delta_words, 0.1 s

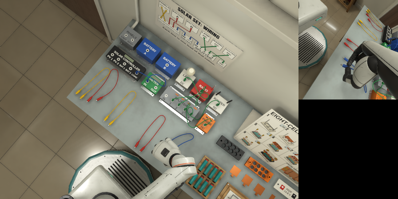R 98 1334 -77, 25 95 -18, -73 31 61, 0, tips 25 53 154, 26 78 156, 9 64 89, -14 61 80, -31 59 72. Base. Camera 1404, 1 99 16, 100 -1 0

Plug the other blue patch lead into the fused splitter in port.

R right 3 up 11 away 25 tipaway 4 tipright 8t501510496i502491495m500500500r500501499l501500500 B500500500
